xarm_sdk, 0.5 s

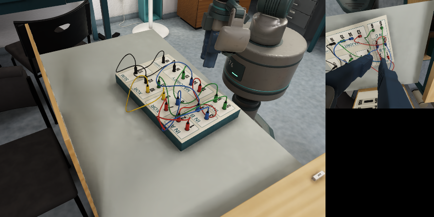R 518 302 1005, 12 3 -99, 28 96 7, 19. Base. Camera 869 813 1402, -28 -66 -70, -93 36 3
arm.set_servo_cartesian([517.6, 302.0, 1005.0, 176.2, 6.4, 163.3])
arm.set_gripper_position(180)
base.move(0.0, 0.0, 0.0)

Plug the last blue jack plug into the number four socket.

finish()
